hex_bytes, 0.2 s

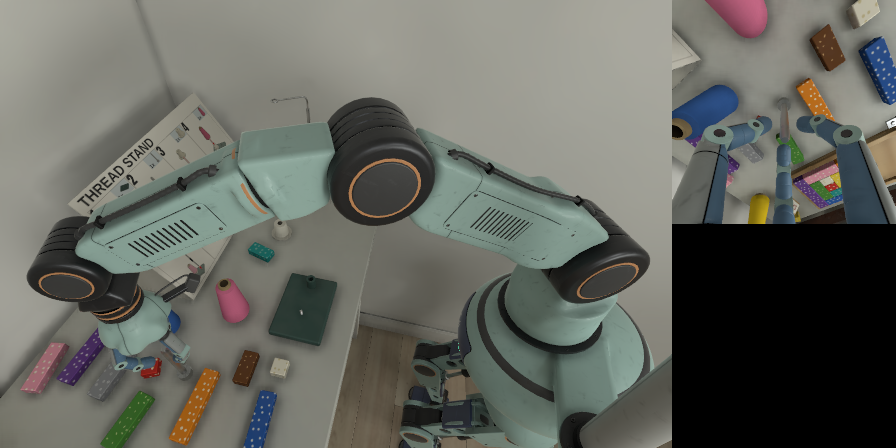R -291 559 232, 1 100 0, 18 -1 -98, 34, tips 0 -24 147, 22 13 147, -22 13 147. Base. Camera 668, 0 73 68, 100 1 0

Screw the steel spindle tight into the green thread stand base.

8017FE952800800800D5080083C8007CA7E18008277F1800800800800
